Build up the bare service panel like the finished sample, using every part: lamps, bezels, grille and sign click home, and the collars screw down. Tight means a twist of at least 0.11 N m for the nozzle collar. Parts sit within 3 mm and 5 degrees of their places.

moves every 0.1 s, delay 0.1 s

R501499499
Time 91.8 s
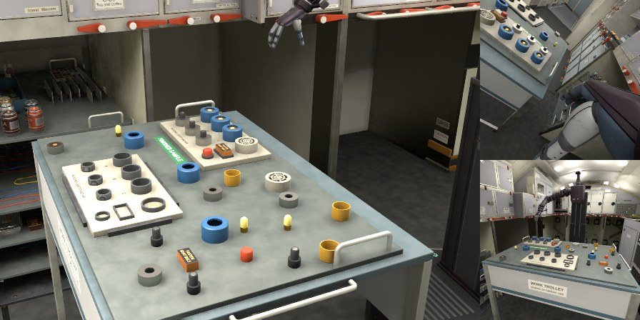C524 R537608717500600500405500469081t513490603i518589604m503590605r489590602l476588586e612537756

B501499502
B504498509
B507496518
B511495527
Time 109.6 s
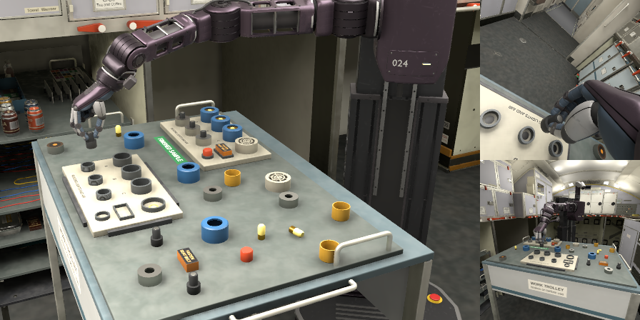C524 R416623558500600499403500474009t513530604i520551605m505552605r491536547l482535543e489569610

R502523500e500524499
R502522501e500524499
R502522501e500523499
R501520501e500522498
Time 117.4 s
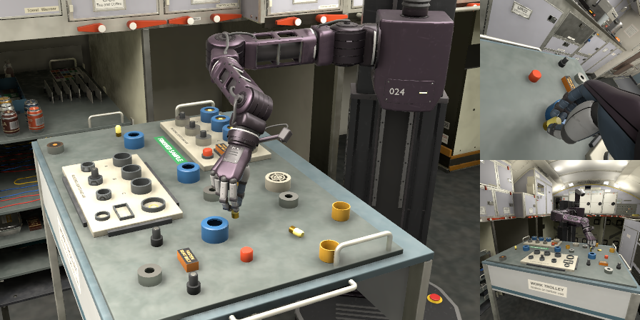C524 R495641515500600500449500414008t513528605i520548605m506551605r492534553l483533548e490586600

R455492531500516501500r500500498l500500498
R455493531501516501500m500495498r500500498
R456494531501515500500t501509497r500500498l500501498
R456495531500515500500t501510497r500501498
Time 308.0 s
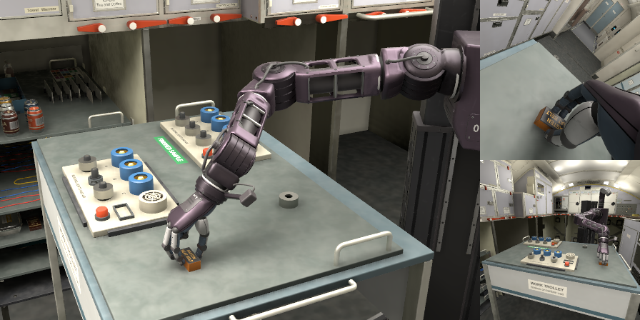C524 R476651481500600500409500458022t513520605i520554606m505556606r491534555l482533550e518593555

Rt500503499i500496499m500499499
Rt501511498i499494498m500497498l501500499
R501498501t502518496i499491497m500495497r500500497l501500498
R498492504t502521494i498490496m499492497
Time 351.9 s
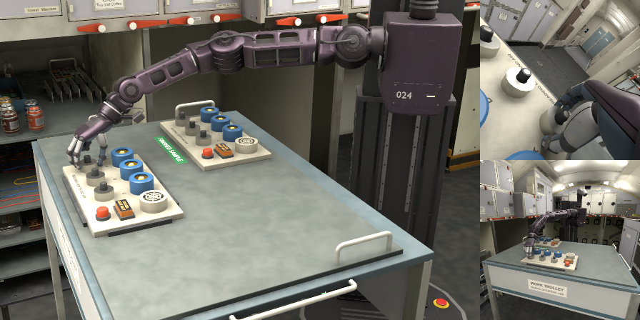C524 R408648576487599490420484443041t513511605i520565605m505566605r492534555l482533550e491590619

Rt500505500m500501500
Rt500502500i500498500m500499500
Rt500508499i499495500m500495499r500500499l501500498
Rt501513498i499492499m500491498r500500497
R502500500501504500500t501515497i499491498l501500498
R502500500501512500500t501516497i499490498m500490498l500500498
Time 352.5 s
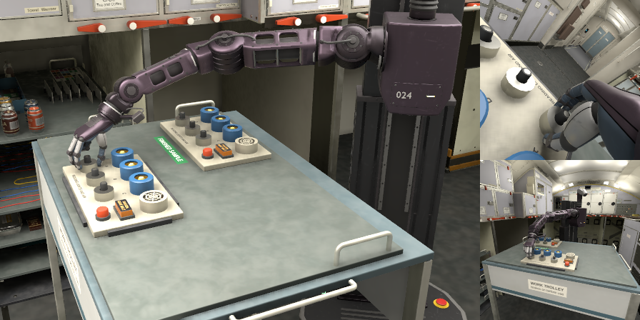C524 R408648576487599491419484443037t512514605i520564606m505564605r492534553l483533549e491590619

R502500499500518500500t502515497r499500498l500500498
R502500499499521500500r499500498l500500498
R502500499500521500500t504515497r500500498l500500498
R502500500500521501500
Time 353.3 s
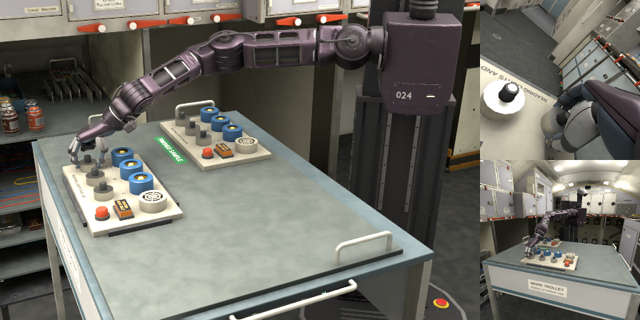C524 R408648575484599499402484490036t510515604i520562605m505565606r492535549l482534544e491590618

R502499501500522500500
R502500501500522500500
R503500502500518500500t507515497i498493499r499501499l500501499
R503499503500511500500
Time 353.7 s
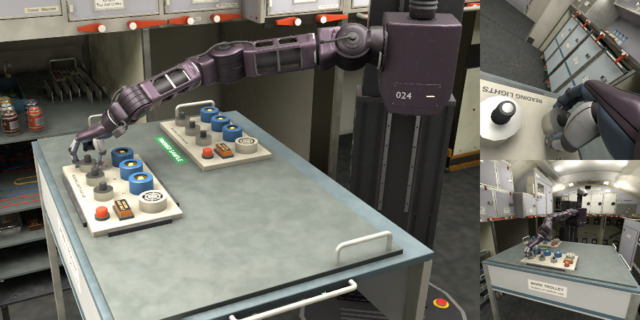C524 R408648575484599503403484517036t510515604i521562605m506566606r492535548l482535543e492595612

hold
Rt502511498m499486496
hold
Rt500508499i499495499m499490497
Rt500503500i500498500m499496500
Rt500499500i500501500m500501500
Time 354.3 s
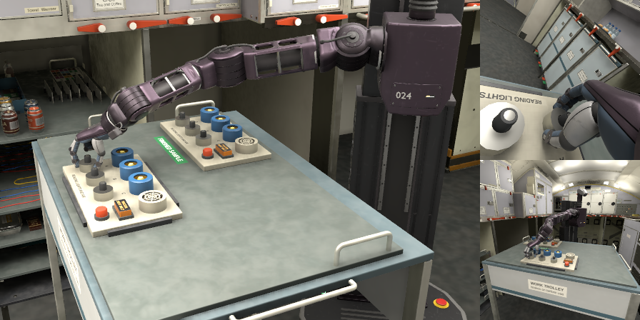C524 R408648574484599503404484523034t515518604i521562605m506566606r491536547l481535542e492596609

R502498504t500497500i499503500m500503500
R502497504t500495500i499505500m500504500
R502489502500500500500t498487500i499512500m499510499r500500503l500499503
R502481501500498500500t497486499i499512499m499506499r500499503l501497504
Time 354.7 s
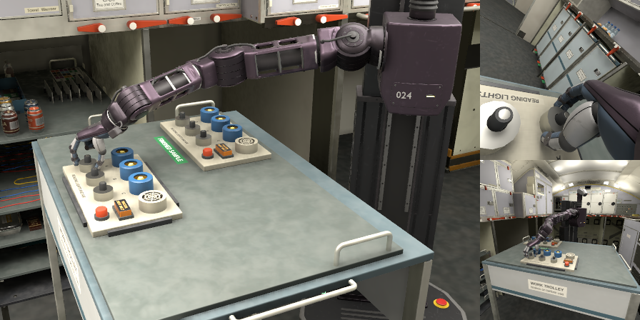C524 R408647576484599504404484524043t516513604i521567606m506571606r491536547l481535543e492596609

R501483501500492500500t497492500i499506499m499502499r500498506l501498505
R502492501500485500500t498499500r500499503l500500502
R501498501500480500500i500498500l500500501
R501499501500479500500r500500502l500500501
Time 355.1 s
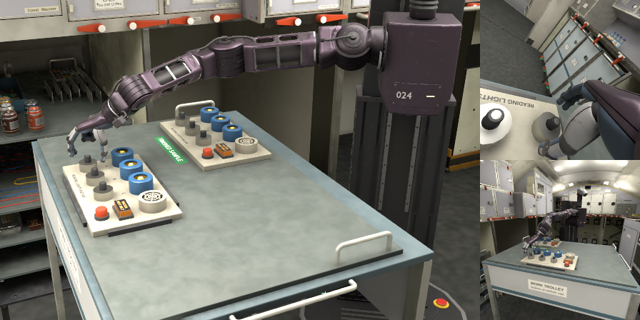C524 R408642576484599502402484510059t513503604i520575605m505575605r491534552l482533547e491592614

R501498501500479500500
R502498500500479500500l501500501
R502499500500479499500r500500502l501500501
R501499501500480499500l500500501
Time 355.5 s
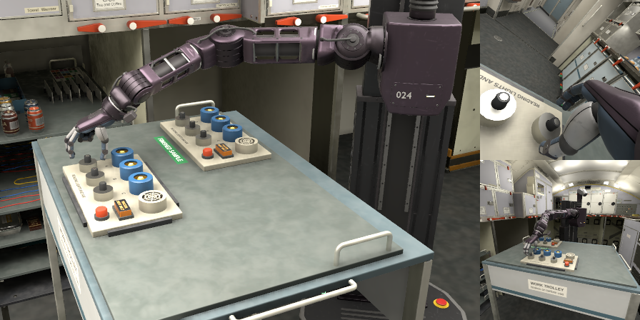C524 R408642576484599498403484481058t512504604i520574605m505575605r491534554l482533548e491586620

R501499501499479500500l500500501
R501499501500479500500l500500501
R501499501500479500500
R502499500500481500500
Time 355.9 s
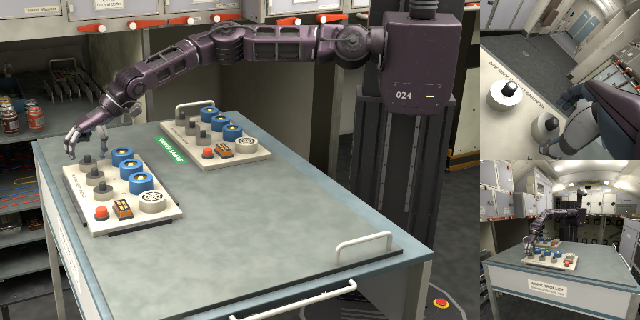C524 R408642576486599493412485455058t512504604i520574605m505575605r491534555l482533550e492585621

R501498499499487501500
hold
R503500499500498500500
hold
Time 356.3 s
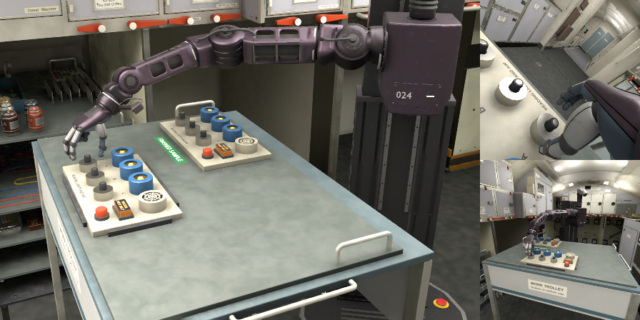C524 R408642576487599490420484443058t512504604i520574605m505575605r491534555l482533550e491587620

R502499500
hold
hold
R502511499t500505500i500494500m500495500
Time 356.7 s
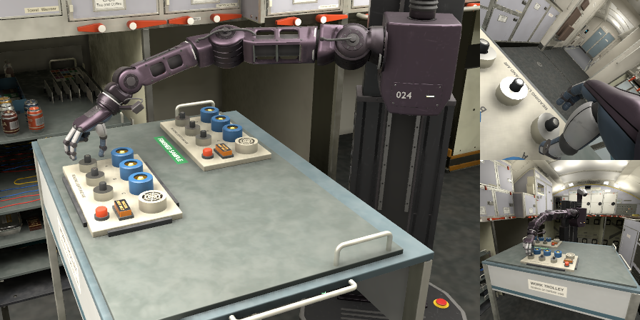C524 R408642576487599491420484442058t512504604i520574605m505575605r491534555l482533550e491587620

R502521500
R502518500t500505500i500494500m500495500
R501507500t500504500i500495500m500495500
Rt500504500i500495500m500495500
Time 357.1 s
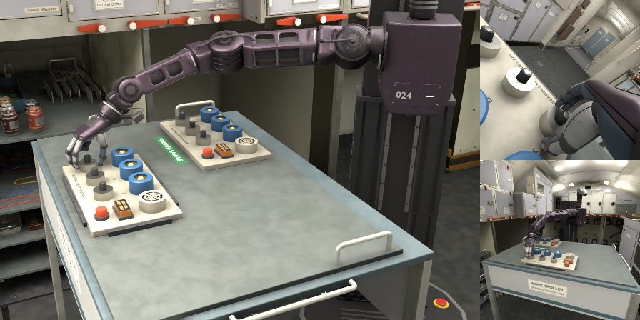C524 R408648576487599491420484442047t513509604i520568605m505569605r491534555l482533550e491590619

Rt500504500i500495500m500495500
Rt500504500i500500501m500495500
Rt500504500i500501500m500495500
Rt499500500i500499500m500499500
R502500500500502500500t500506499i500496499m500497499r500500499
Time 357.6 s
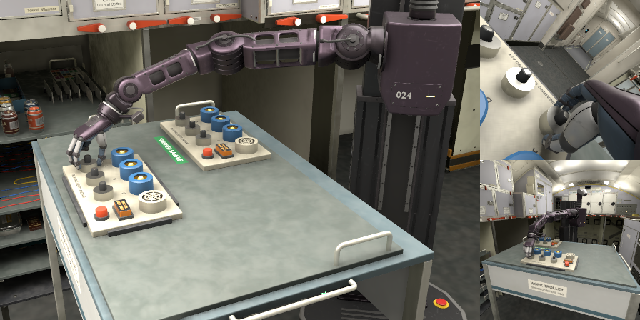C524 R408648576487599491420484442040t513513605i520566606m505564606r491534555l482533550e491591618

R502500500501508500500t501513498i499492499m500493498r500500497l501500498
R502500499501515500500t502518497i499491499m500490497
R502500499500520500500
R502500499499521500500t503518497i499491499m499488497r500500498l501500498
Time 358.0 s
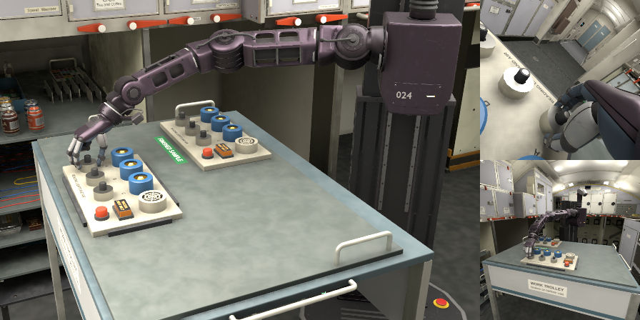C524 R408648576487599493414485451037t511515604i520563605m505564605r491534553l482533548e491589619

R502499500499522500500t506517497r500500498
R501499501500522500500t509517497r500500498l500500498
R501499501500522501500t511517497r500500498l500500498
R501499501500522501500
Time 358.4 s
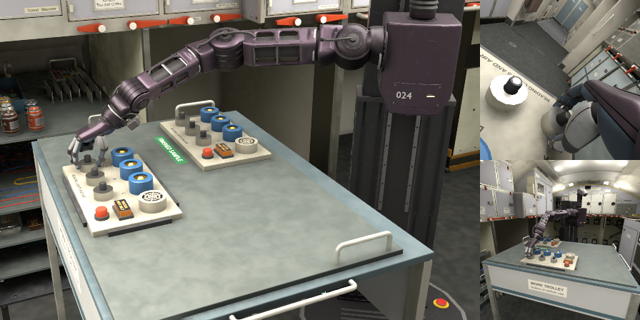C524 R408648575485599496404485476035t507516604i522562605m505565606r492534551l483533546e491589619

R502499499500523501500t511517497i497490498r500501498l500500498
R502499498500523500500
R502499498499522500500t513517497r500501498l500501499
R503499497499520500500t515518496m500492497l500501499
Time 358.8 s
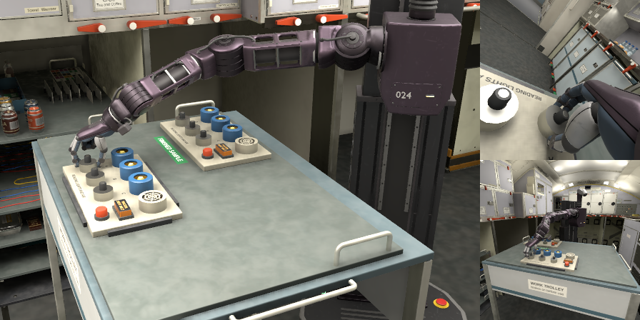C524 R408648577484599501401484505034t507516604i521563606m504561605r492534549l482533544e491592615

R503499496500514500500
hold
hold
Ri498488497m500495498r500501499l500501500
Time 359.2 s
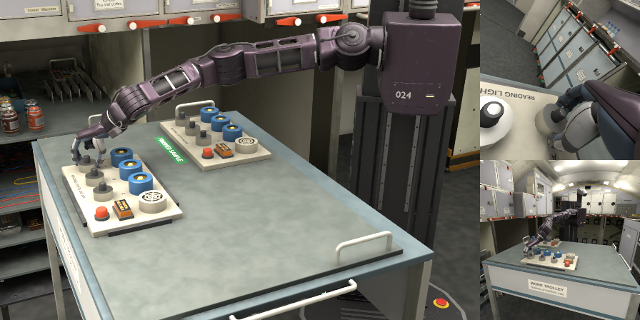C524 R408648577485599505404484523032t507517604i520563606m504560604r492535548l482534543e492596609

hold
R503499495t508508499i499494499m500497499
Rt500501500i500500501m500500501r500499501l500499500
R503498495t500498500i500502500m500502500
Rt501495500i500504500m500503500
R502493497t504489500i500509499m500510499r500500502l500500501
